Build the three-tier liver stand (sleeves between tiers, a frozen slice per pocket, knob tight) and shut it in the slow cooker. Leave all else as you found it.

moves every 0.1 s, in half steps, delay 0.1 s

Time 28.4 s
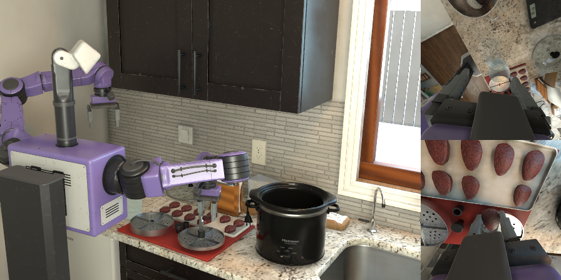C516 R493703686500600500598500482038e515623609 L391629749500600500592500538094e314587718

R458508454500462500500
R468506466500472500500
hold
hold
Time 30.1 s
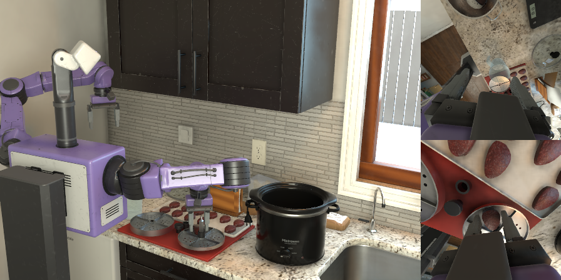C516 R488710681499600500599501515045e515627607 L391629749500600500592500538094e314588718

hold
hold
R500484500
R502470500500502500507
R518462505500514500500
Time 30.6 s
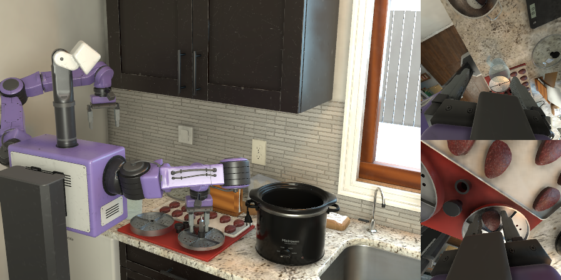C516 R488709681499600500599501515046e515626606 L391629749500600500592500538094e314588718

R539466510500526500500
R559476517500538498500
R569486518500546500496
R575492522500550498500e500500502
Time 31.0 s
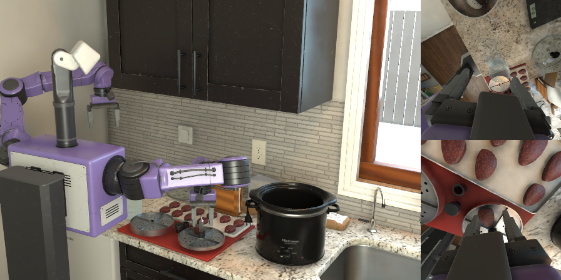C516 R494704683500600500600500501052e515625605 L391629749500600500592500538094e314588718

R577496522500552500500
R577496522500552498500
R577496520500552500500
R575496520502550498500
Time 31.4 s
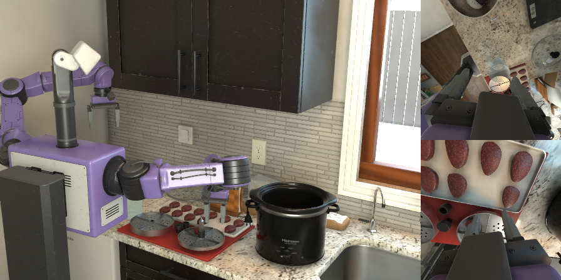C516 R506703686500600500596500473048e515625606 L391629749500600500592500538094e314588718

R571498518502546500500
R555508515500536498500
R537518510500524500500
R518520505
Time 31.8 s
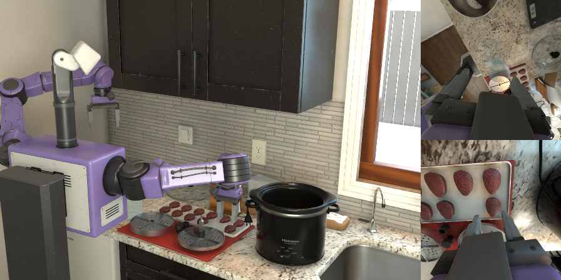C516 R516703689500600500587500451048e515624609 L391629749500600500592500538094e314588718

hold
hold
hold
hold
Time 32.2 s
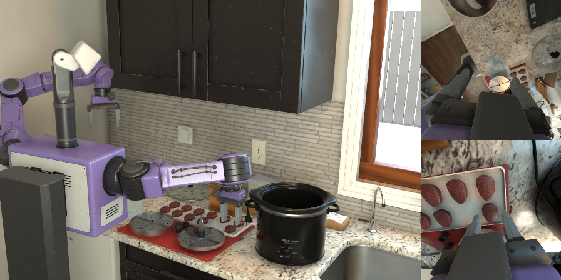C516 R518705689500600500585500448048e515625610 L391629749500600500592500538094e314588718

R500512502500504498500
R498524504500506498500
R498536504
R500538502e501514512
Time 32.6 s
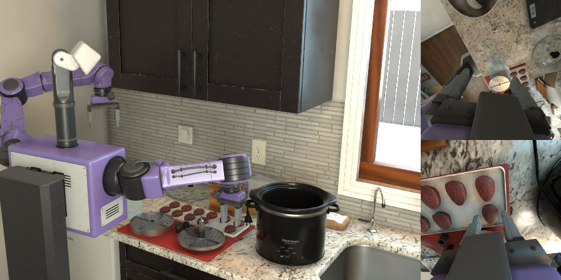C516 R518708690501600500584499446048e515625611 L391629749500600500592500538094e314588718

R500528500e502516502
R500514500e502512498
Re500502502
R500502500500502500487
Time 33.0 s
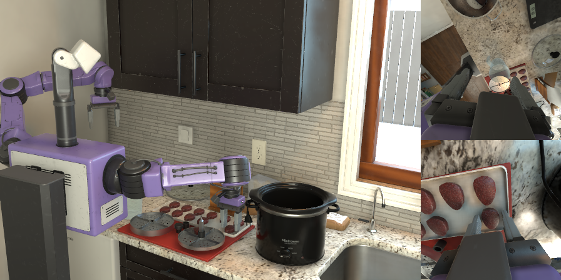C516 R518712690501600500584499446048e515627612 L391629749500600500592500538094e314587718

hold
hold
hold
R500500500500500500496
hold
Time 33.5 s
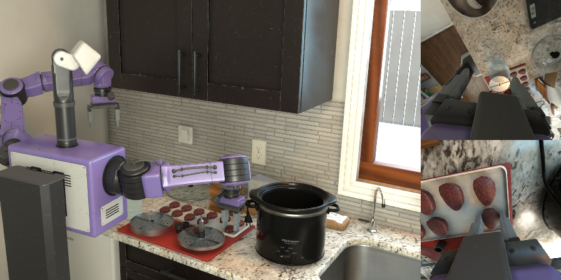C516 R518712690501600500584499445038e515626612 L391629749500600500592500538094e314588718

hold
R498484498
R498466496
R491434486
R481408473
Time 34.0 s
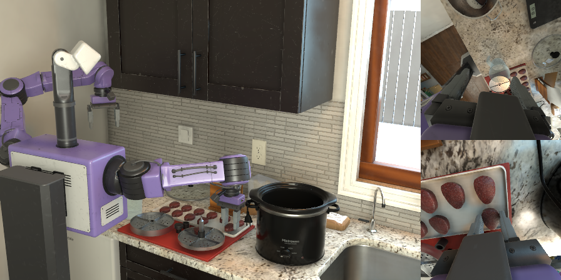C516 R517708690501600500584499445038e515625610 L391629749500600500592500538094e314588718

R465396450500498502500e498490424
R448400429
R435414407
R427430396498496500500
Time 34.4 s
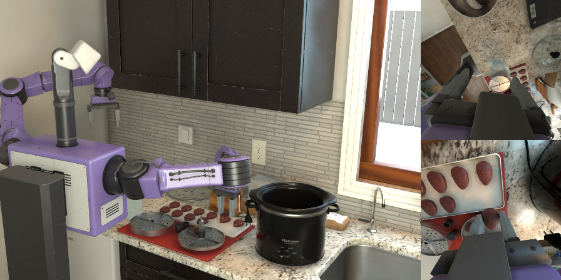C516 R511692680500600501584500446038e514624597 L391629749500600500592500538094e314587718

R420442388
R418454388498496500500
R425488396
R435528411498498502500
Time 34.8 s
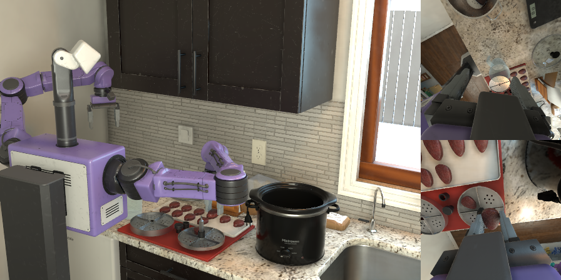C516 R499684663501600501585500447038e510631579 L391629749500600500592500538094e314587718

R455574438
R474600467
R489596489
R498576496
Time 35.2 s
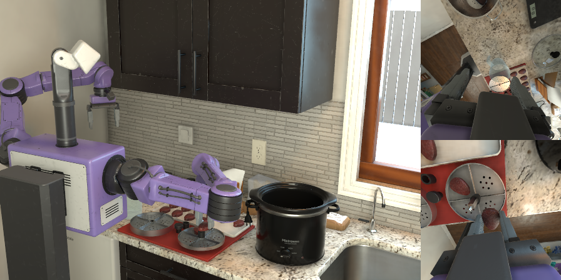C516 R493697655500600500585500447038e507637573 L391629749500600500592500538094e314587718

R500544498
R500522498
hold
hold
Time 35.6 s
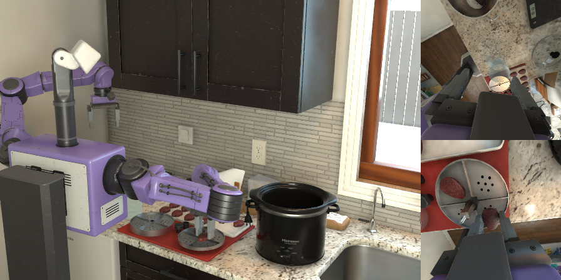C516 R493703655500600500585500448038e507637573 L391629749500600500592500538094e314587718

hold
hold
R498510502
R498522504
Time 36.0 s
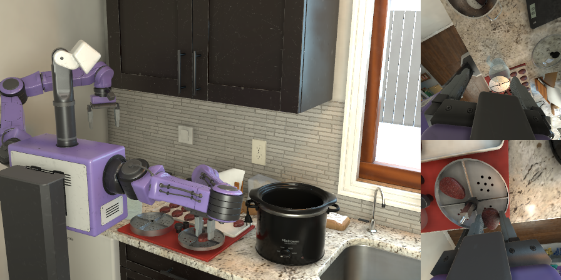C516 R493703655500600500585500448038e507637573 L391629749500600500592500538094e314587718

R498532504500500498500
R500534502500500498510
R500526502500498498507
hold
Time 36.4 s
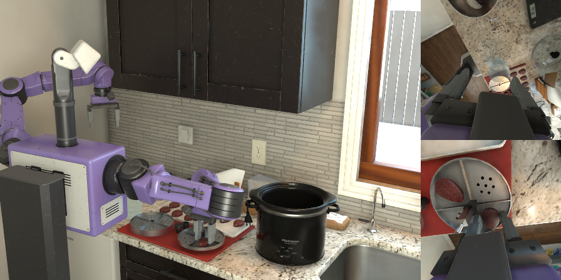C516 R493708656500600500585499448045e508636575 L391629749500600500592500538094e314587718

hold
R498500500502500500500
hold
R500500500
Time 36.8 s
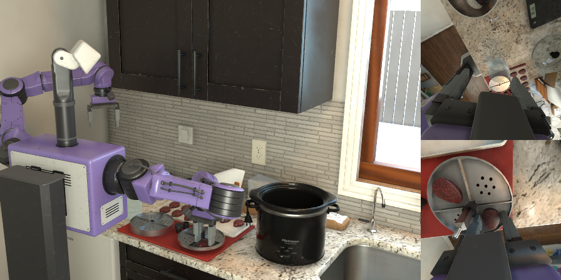C516 R493709656501600500585500448045e508636575 L391629749500600500592500538094e314587718

hold
hold
R500488500
R500470500
R500440500
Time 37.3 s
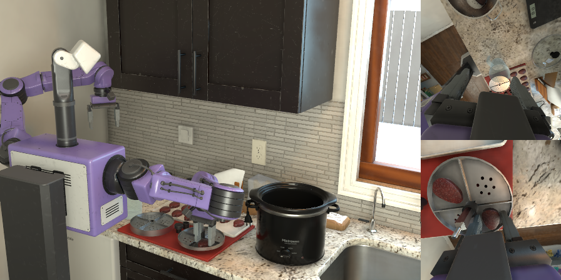C516 R493708656501600500585500448045e508636574 L391629749500600500592500538094e314587718

R500414500500500500507
R500390504
R499382514
R498410546498500500500
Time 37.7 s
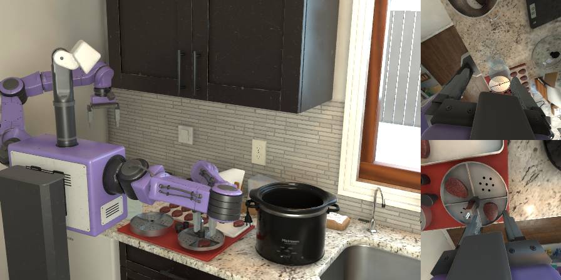C516 R493697656501600501585500448052e507637573 L391629749500600500592500538094e314587718

R498450582498500502496
R498498608
R498530622
R498550624e523448639
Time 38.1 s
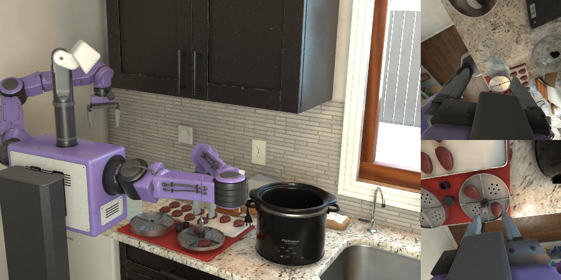C516 R493687668500600500585500448048e513625589 L391629749500600500592500538094e314587718

R498558624
R496562624
R496562624
R496560620502500500500
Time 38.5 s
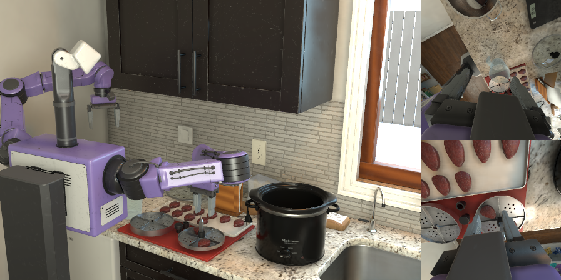C516 R493696687500600499585500448048e514620612 L391629749500600500592500538094e314587718

R498556612e480512619
R497544590e481518593
R497532564
R498518536
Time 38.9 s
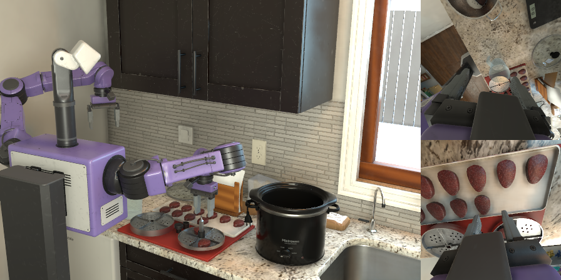C516 R492704704500600499585500448048e511622629 L391629749500600500592500538094e314588718

R501510516
hold
hold
hold
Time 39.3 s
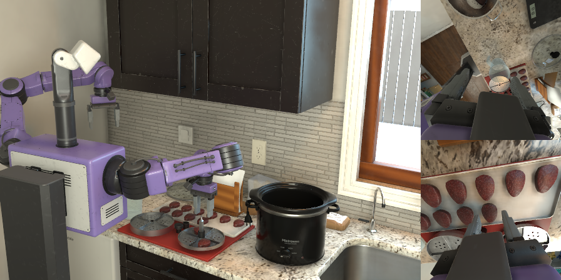C516 R492706707500600500585500448048e510622631 L391629749500600500592500538094e314588718

R500514502
R498526504
R498538504
R498540504
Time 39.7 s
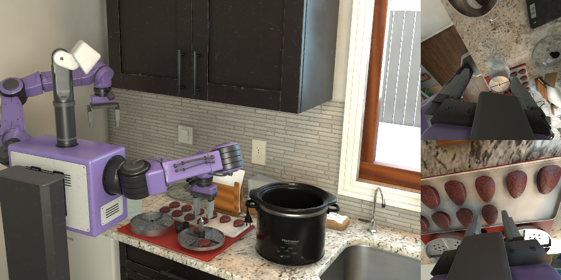C516 R492709708500600500585500448048e510623632 L391629749500600500592500538094e314588718

R498530502502502500500
R500518500
hold
R500502498500500500487
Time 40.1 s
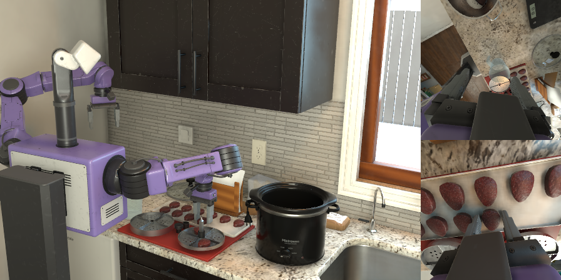C516 R492713708500600500585500447048e510625633 L391629749500600500592500538094e314588718

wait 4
R500500500500500500495
hold
hold
R500486500
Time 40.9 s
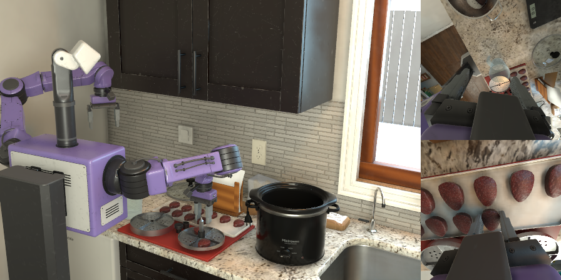C516 R492713708500600500585500447038e510625633 L391629749500600500592500538094e314588718

R500472496500502500500
R505458480500512500500
R512452459500524500500e513482451
R519456437500534500500
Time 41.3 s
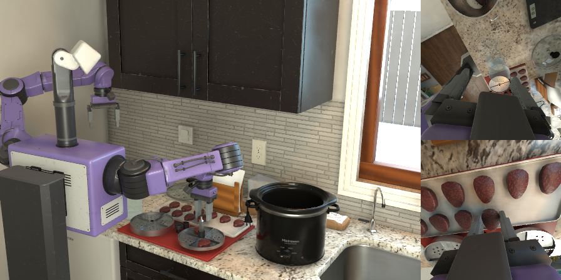C516 R492708706500600500582500443038e511622629 L391629749500600500592500538094e314588718

R524462423500542500500
R526468415500548500500
R527472410498550500500
R525472411498550500500
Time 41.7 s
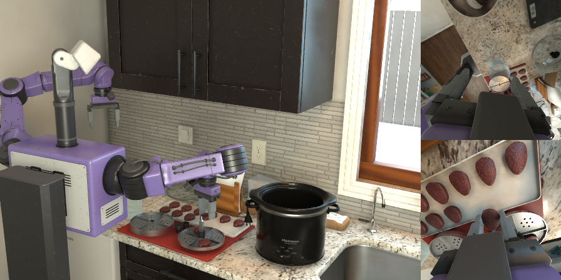C516 R496702693500600501566501425038e514620615 L391629749500600500592500538094e314588718

R525472411498550500500
R525472411498550500500
R526476413498550500500
R524498419498546500500
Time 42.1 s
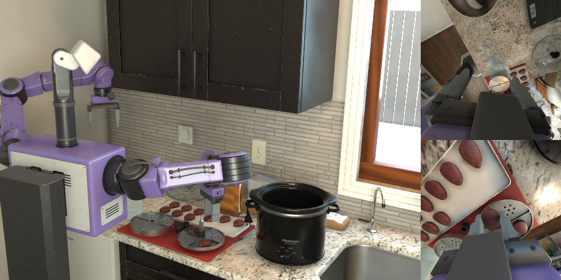C516 R501697679500600501543501410038e514622598 L391629749500600500592500538094e314588718

R520522427498542500500
R515540449498530500500
R509542472
R503532488
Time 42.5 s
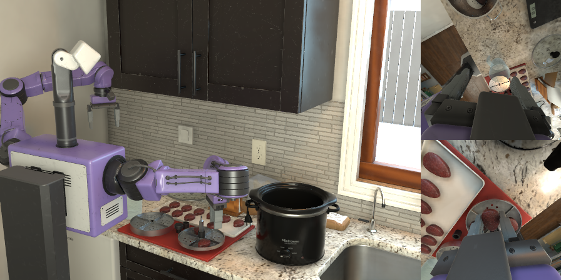C516 R504702670500600500526500403038e513627589 L391629749500600500592500538094e314588718

hold
hold
hold
hold
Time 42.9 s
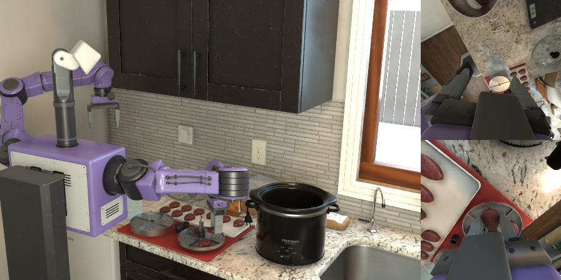C516 R504704669500600500525500403038e513628589 L391629749500600500592500538094e314588718

hold
R502510502500504500500
R502522502502508500500
R502532502
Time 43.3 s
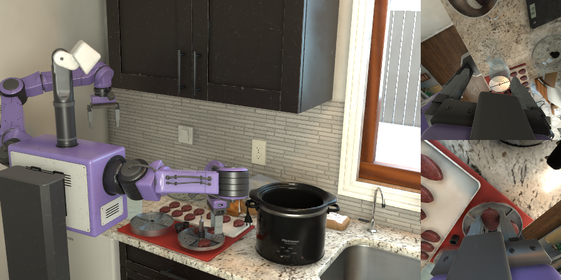C516 R504705669500600500523500403038e513628589 L391629749500600500592500538094e314588718

R500536500502504500510
R500528500500502500507
hold
hold
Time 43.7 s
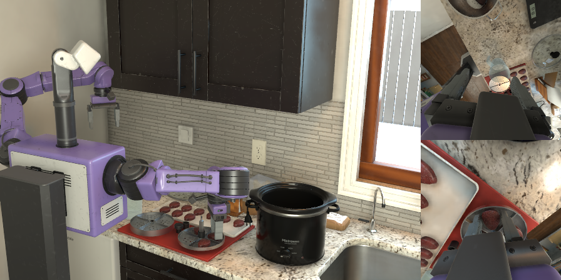C516 R504710670500600500521500402045e513628591 L391629749500600500592500538094e314588718

hold
hold
R500488500
R502472504500498500500
R509444514500492500500e500498496
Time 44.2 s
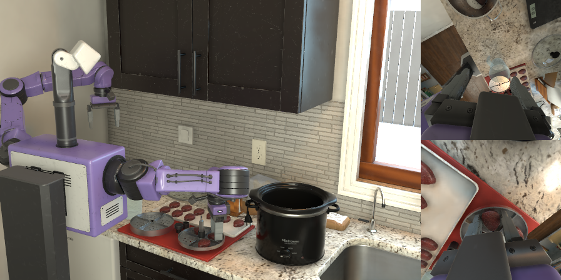C516 R504709670500600500521500402045e513628590 L391629749500600500592500538094e314588718

R517426527500482500507
R528436545500472500500
R539460560500462500500
R546486572500456500500
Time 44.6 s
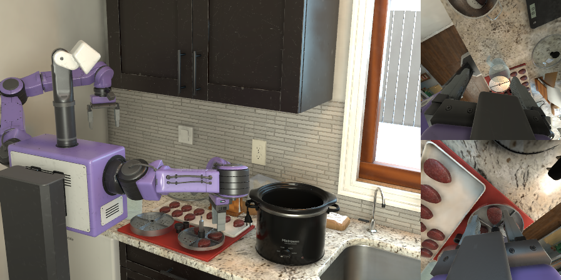C516 R507700674500600500531500405052e514625594 L391629749500600500592500538094e314588718

R550502576500452500496
R552510577500452500500
R552512577500452500500
R552514577502452500500e498500582
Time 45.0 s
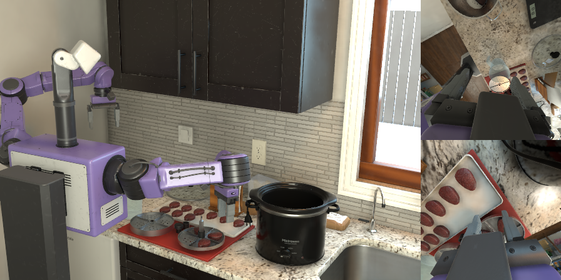C516 R515700686500600500554500416048e514621607 L391629749500600500592500538094e314588718

R550514576502452500500e496510578
R548514574502454500500
R546516568500458500500
R535522550500468500500
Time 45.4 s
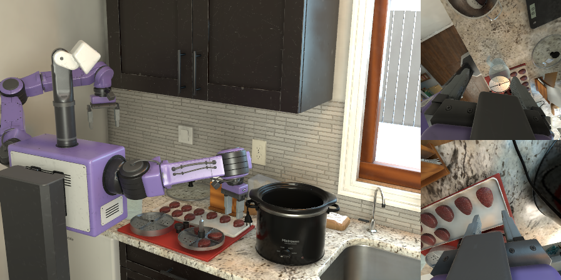C516 R522701696499600500572500430048e514622616 L391629749500600500592500538094e314588718

R522528533502480498500
R511522515502490498500
R504514506
hold
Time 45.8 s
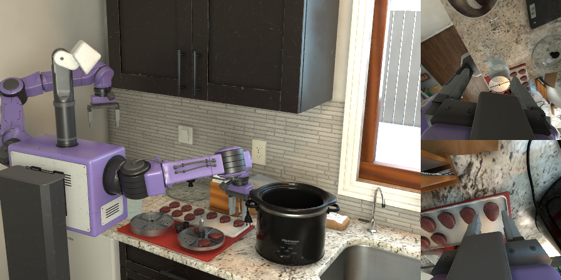C516 R526705703499600500581500441048e513624624 L391629749500600500592500538094e314588718

hold
hold
R500504500500496500500
R502510498500494500500
R502522498500488500500
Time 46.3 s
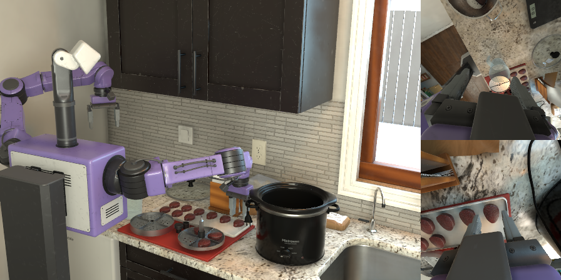C516 R526706703500600500582500442048e513625625 L391629749500600500592500538094e314588718

R504532498500486500500
R502534500500488500500
R502530500
R500520500
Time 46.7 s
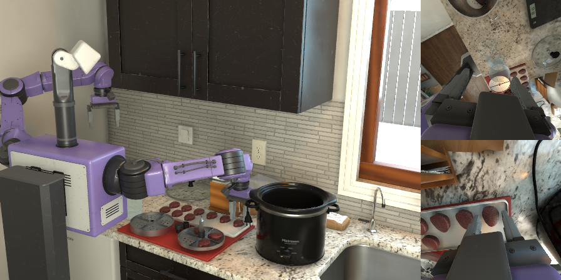C516 R527710703500600500585500447048e512626626 L391629749500600500592500538094e314588718

hold
hold
R500502498500500500487
hold
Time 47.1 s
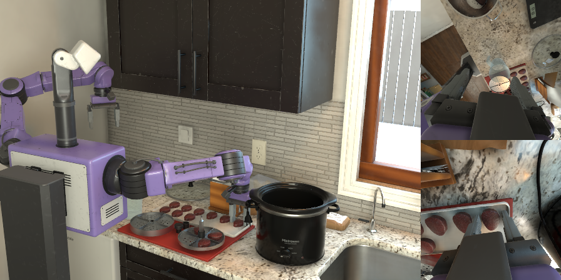C516 R527713703500600500586500449048e512627626 L391629749500600500592500538094e314588718

R500500500
hold
hold
R500500500500500500495
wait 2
R498488498
R490474493500502500500
R469458478500504500500e508484460
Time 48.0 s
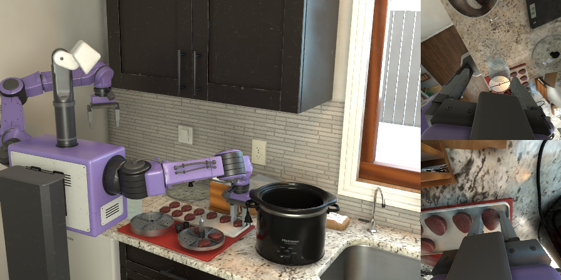C516 R527712703500600500586500449038e512626626 L391629749500600500592500538094e314588718

R446446459500508500500
R423436444500510500500
R410430433498512500500
R402430429498512500500
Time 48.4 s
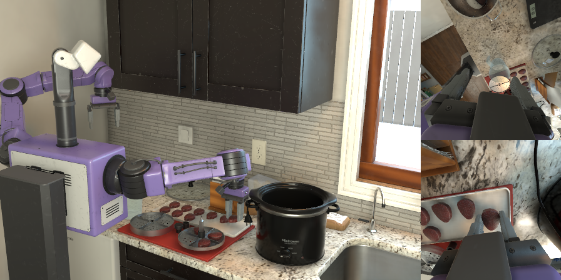C516 R518703697500600501584500445038e514622615 L391629749500600500592500538094e314587718

R400430427498512502500
R398430427498512502500e498490426
R398430425498514502500e496498428
R400430425498514500500e495502434
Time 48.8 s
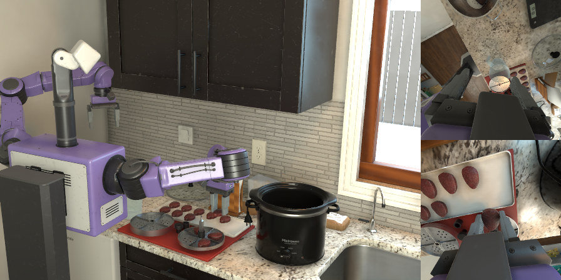C516 R503692686500600501580500440038e514620603 L391629749500600500592500538094e314588718

R400432425498514500500
R398442425498514500500
R400464427498512502500
R421518442498510502500
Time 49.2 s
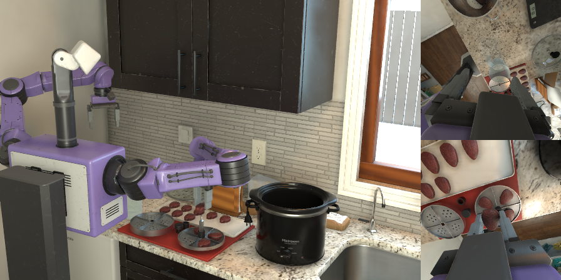C516 R487682674501600501575500434038e513621593 L391629749500600500592500538094e314588718

R448572461
R473608479
R489618491
R496598496
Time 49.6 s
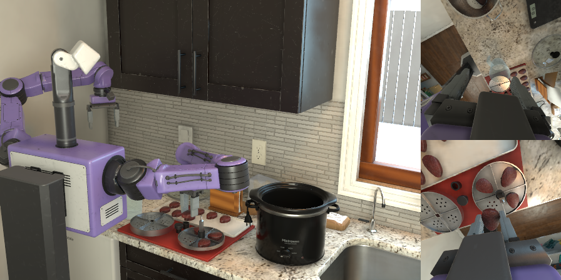C516 R479692668500600499572499431038e514623593 L391629749500600500592500538094e314588718

R498572498
R498540500
hold
hold
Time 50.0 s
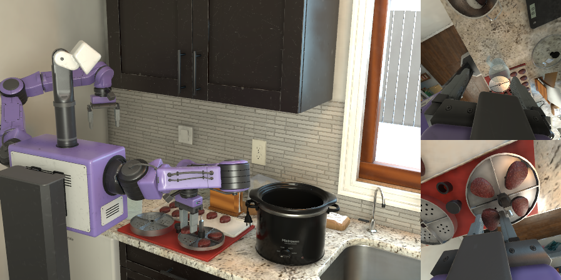C516 R479704667500600499572500431038e514625595 L391629749500600500592500538094e314588718

hold
hold
R502510500500502500500
R500522500500504500500e502510504
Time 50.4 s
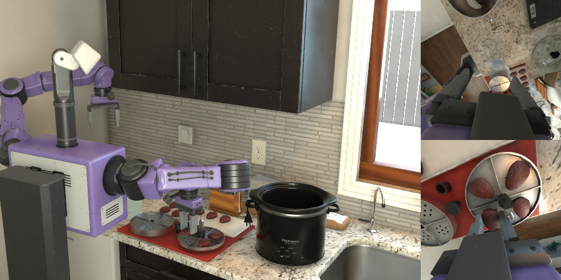C516 R479704668500600500572500431038e514625595 L391629749500600500592500538094e314588718

R500532498500506500500
R500534500502506500510
R500526500502504500507
hold
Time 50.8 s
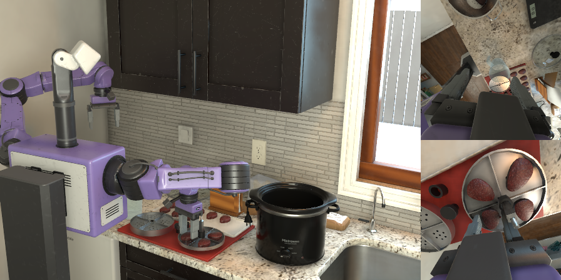C516 R479709667500600500570500429045e514626597 L391629749500600500592500538094e314588718

hold
hold
hold
R500488500
R498474502500502500500
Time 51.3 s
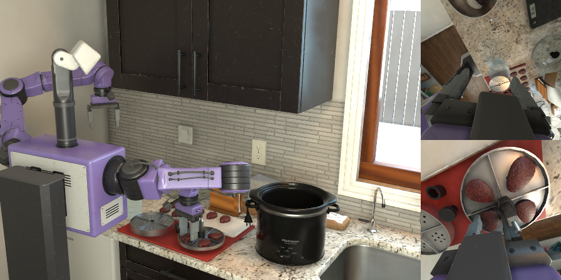C516 R479710667500600500570500429045e514627597 L391629749500600500592500538094e314588718

R489454511500506500500
R471444526500514500504
R446456549498524500500
R424478570498534500500e495448628
